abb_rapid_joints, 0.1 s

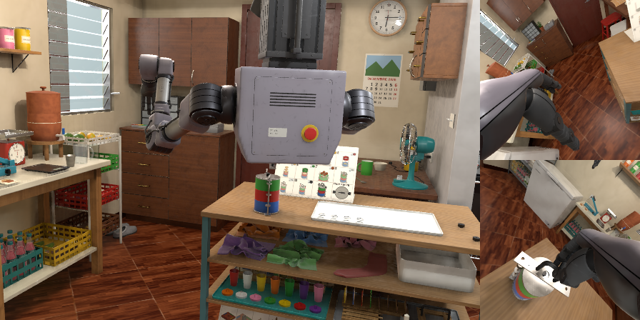R joints 63 -8 54 33 -105 -64, 663 -88 1051, 0 0 -100, 11 99 0, 4, tips 15 37 124, 21 55 125, 5 55 125, -12 42 56, -28 39 51. L joints 57 26 95 27 -115 2, 592 425 1214, 0 0 -100, -100 0 0, 96, tips 15 12 123, 26 -105 124, 5 -106 125, -16 -106 122, -40 -102 103. Torso joints 789. Base. Camera -1219 250 1357, 98 -10 -18, -9 -99 4
T_ROB_R: MoveAbsJ [63.3,-8.1,54.0,33.3,-105.2,-63.9], vmax, fine, tool0;
T_ROB_R: g_MoveTo 3.7;
T_ROB_R: Set_thumb [14.9,36.5,123.6];
T_ROB_R: Set_index [21.2,55.4,125.3];
T_ROB_R: Set_middle [5.0,55.1,125.2];
T_ROB_R: Set_ring [-11.7,42.0,56.5];
T_ROB_R: Set_little [-27.6,39.3,51.0];
T_ROB_L: MoveAbsJ [56.9,26.4,95.2,27.3,-114.6,2.5], vmax, fine, tool0;
T_ROB_L: g_MoveTo 96.0;
T_ROB_L: Set_thumb [15.0,12.0,123.1];
T_ROB_L: Set_index [25.9,-105.4,124.4];
T_ROB_L: Set_middle [5.0,-106.2,125.3];
T_ROB_L: Set_ring [-16.1,-106.3,121.7];
T_ROB_L: Set_little [-39.7,-102.0,103.2];
Set_torso [788.7];
Set_base [0.0,0.0,0.0];

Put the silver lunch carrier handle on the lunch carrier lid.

T_ROB_R: MoveAbsJ [64.5,-9.3,49.0,32.8,-102.5,-67.0], vmax, fine, tool0;
T_ROB_R: g_MoveTo 0.0;
T_ROB_R: Set_thumb [19.0,68.0,108.3];
T_ROB_R: Set_index [20.1,38.9,118.0];
T_ROB_R: Set_middle [5.0,39.8,117.2];
T_ROB_R: Set_ring [-11.4,41.2,57.0];
T_ROB_R: Set_little [-27.3,39.4,50.9];
T_ROB_L: MoveAbsJ [56.9,26.4,95.2,27.4,-114.6,2.5], vmax, fine, tool0;
Set_base [-0.1,-0.1,0.0];
